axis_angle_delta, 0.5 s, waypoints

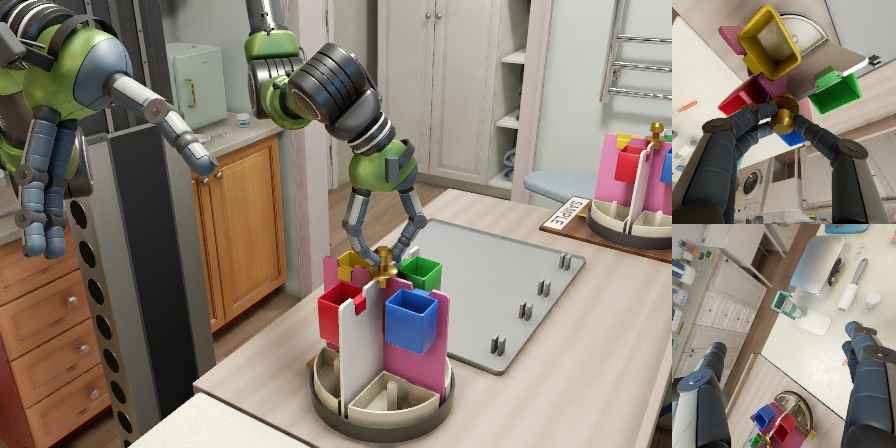R 629 -432 444, 66 -21 -73, -68 -59 -44, 126, tips 0 -75 146, 12 74 147, -12 74 147. L 610 -60 235, 13 -15 -98, 58 82 -4, 15, tips 0 16 144, 12 -16 146, -12 -16 146. Base. Camera 1049 -656 629, -60 68 -43, 76 65 -3

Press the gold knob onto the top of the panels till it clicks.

right position: 0.2 0.0 -0.1; rotation: -0.20 0.98 -0.01 0.1
left position: -0.1 0.1 -1.4; rotation: 0.52 0.86 0.00 0.6; gripper: 0.1; thumb: 0.0 -2.8 -1.5; index: 0.0 2.3 -1.0; middle: 0.0 2.2 -1.0
base: 0.0 0.0 0.0
